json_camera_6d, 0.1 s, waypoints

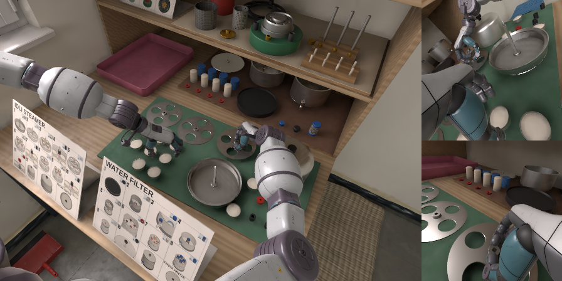R 116 10 1152, -45 52 73, 12 -77 63, 6, tips 24 37 133, 27 74 135, 9 54 87. L -191 52 1047, -4 63 78, -98 12 -14, 69, tips 22 -13 153, 33 -103 155, 9 -103 154. Base. Camera 926, 3 -63 -77
{"right": {"position": [0.116, 0.010, 1.152], "rotation": [-0.886, -0.371, -0.278, 0.124, -0.768, 0.628], "gripper": 0.006, "thumb": [0.024, 0.037, 0.133], "index": [0.027, 0.074, 0.135], "middle": [0.009, 0.054, 0.087]}, "left": {"position": [-0.191, 0.052, 1.047], "rotation": [0.178, 0.771, -0.611, -0.983, 0.116, -0.139], "gripper": 0.069, "thumb": [0.022, -0.013, 0.153], "index": [0.033, -0.103, 0.155], "middle": [0.009, -0.103, 0.154]}, "base": [0.000, 0.000, 0.000]}

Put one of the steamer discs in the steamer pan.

{"right": {"position": [0.109, -0.032, 1.070], "rotation": [-0.886, -0.369, -0.279, 0.123, -0.768, 0.628], "gripper": 0.000, "thumb": [0.025, 0.048, 0.128], "index": [0.029, 0.064, 0.130], "middle": [0.009, 0.054, 0.081]}, "left": {"position": [-0.191, 0.051, 1.047], "rotation": [0.181, 0.773, -0.608, -0.983, 0.124, -0.135], "gripper": 0.070, "thumb": [0.022, -0.013, 0.154], "index": [0.033, -0.103, 0.155], "middle": [0.009, -0.103, 0.154]}, "base": [0.000, 0.000, 0.000]}
